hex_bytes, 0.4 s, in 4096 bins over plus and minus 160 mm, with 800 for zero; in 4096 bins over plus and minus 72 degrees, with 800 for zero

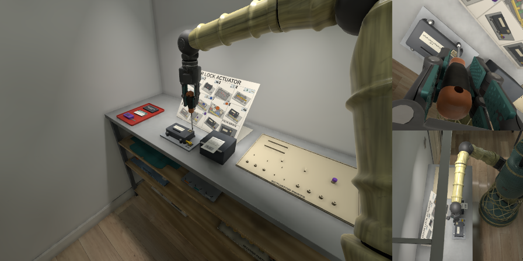R -22 295 682, 1 100 1, 96 -1 -28, 30. Base. Camera 491, 0 55 83, 100 0 0

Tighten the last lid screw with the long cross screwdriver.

7EA81980280380628AFF5800800800
